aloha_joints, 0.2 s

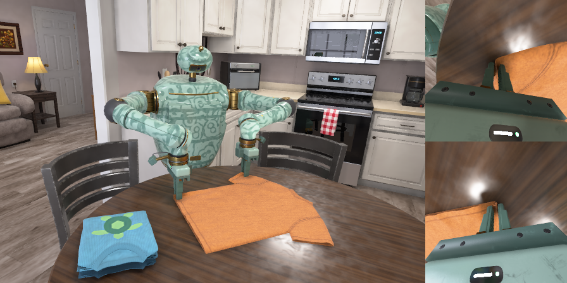R joints 105 32 -106 76 -110 94 -78, 588 -212 928, 0 0 -100, -100 -4 0, 11. L joints 102 28 -98 99 122 -100 13, 489 105 928, 0 0 -100, 100 3 0, 11. Torso joints 287. Base. Camera 1470 -460 1419, -88 37 -30, 37 93 4
[1.773, 0.495, -1.710, 1.731, 2.121, -1.739, 0.224, 0.10, 1.840, 0.556, -1.845, 1.321, -1.925, 1.648, -1.363, 0.10, 0.287, 0.000, 0.000, 0.000]

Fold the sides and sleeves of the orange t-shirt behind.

[1.768, 0.495, -1.711, 1.732, 2.115, -1.736, 0.224, 0.07, 1.836, 0.557, -1.845, 1.323, -1.926, 1.644, -1.360, 0.07, 0.286, 0.000, 0.000, 0.000]
